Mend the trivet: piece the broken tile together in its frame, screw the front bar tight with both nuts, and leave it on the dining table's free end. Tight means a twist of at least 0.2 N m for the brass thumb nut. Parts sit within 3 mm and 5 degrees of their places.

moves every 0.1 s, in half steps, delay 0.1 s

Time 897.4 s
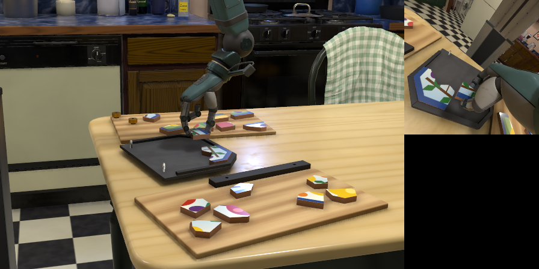C517 R504598573504599489405500468020t515523624i516571625m506545563e491468573

R500500500500500500500
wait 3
R500500500
R498504502498502498500
R498514504496504498500
R498522504
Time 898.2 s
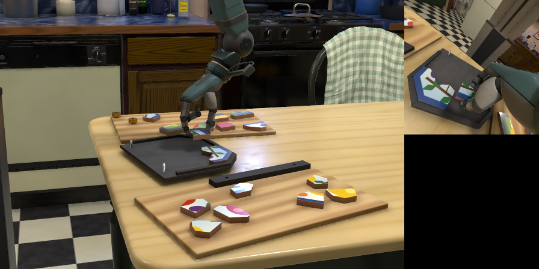C517 R504598574505599488405500469020t515523624i516571625m506545563e491469573

R498528502
R498528500
R500522500
R500516500t502510498i501491498
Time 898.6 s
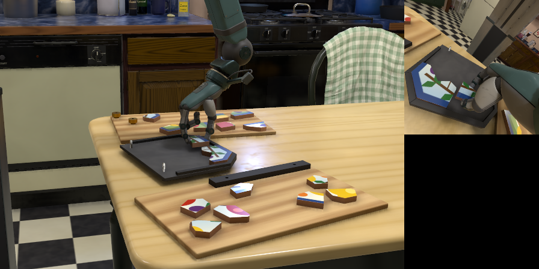C517 R504604574504599486405500469020t515523624i516571625m506545563e490476573

Rt500503500i500497500
Rt500499500i500501500
Rt499497500i500503500
Rt500496500i500504500
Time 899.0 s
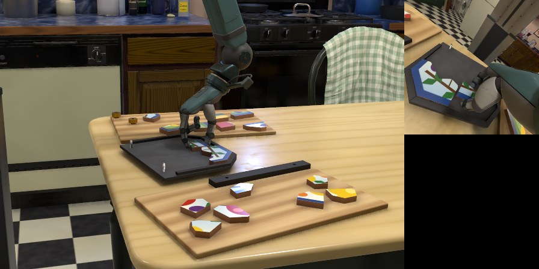C517 R504605574504599487405500469022t515522625i515572625m506545563e490477573

hold
Rt500497500i500501500m500499504
Rm500498507
Ri500501500m500498507
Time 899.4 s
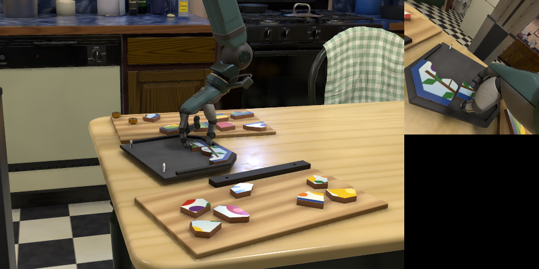C517 R504605574505599487405500469027t515518625i515575625m506544565e490477573

Rm500500506
Rm500501504
Rm500501503
R500496500
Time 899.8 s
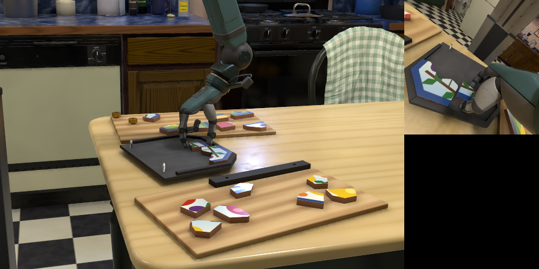C517 R504605574505599487405500469028t515517625i515576625m506544573e490477573

R500486500
R498480498500502498500
R498480498501506488500
R496486498503510477500
